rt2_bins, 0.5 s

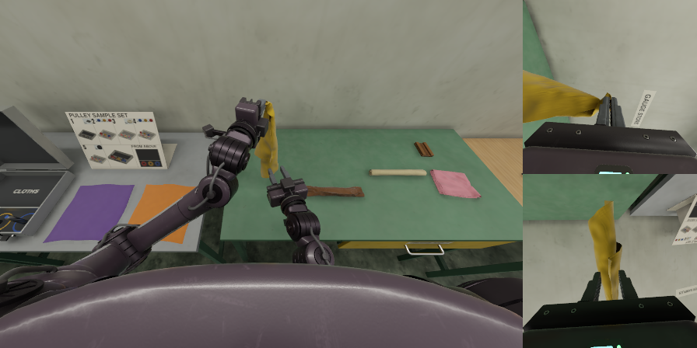R 455 -51 1165, 94 25 -21, -26 97 1, 32. L 554 0 1346, 95 -31 -9, 8 -2 100, 2. Base. Head 0 56. Camera 125 0 1642, 56 0 -83, 0 -100 0

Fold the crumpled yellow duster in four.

0 150 138 123 128 127 109 188 128 128 128 128 128 128 253 128 128 128 128 128
